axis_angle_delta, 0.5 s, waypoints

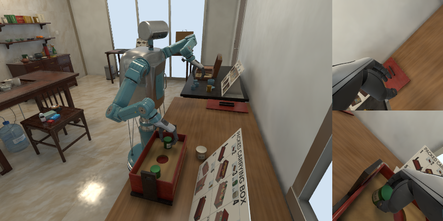R 343 -524 105, -1 -1 -100, 100 0 -1, 37, tips 15 18 124, 21 71 125, 4 70 125. L 414 113 261, 0 0 -100, -100 2 0, 32, tips 15 -24 124, 21 -70 125, 4 -71 126. Base. Camera 542 -1209 664, -25 85 -47, 96 27 -3

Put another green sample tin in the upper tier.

right position: 0.0 0.0 -1.1; rotation: -0.33 -0.93 0.17 0.1; gripper: 3.4; thumb: 0.0 0.1 0.0; index: 0.0 -0.1 0.0; middle: 0.0 0.0 0.0
left position: 0.0 0.0 0.0; gripper: 3.2; thumb: 0.0 0.1 0.0; index: 0.0 0.0 0.0; middle: 0.0 0.0 0.0
base: 0.0 0.0 0.0
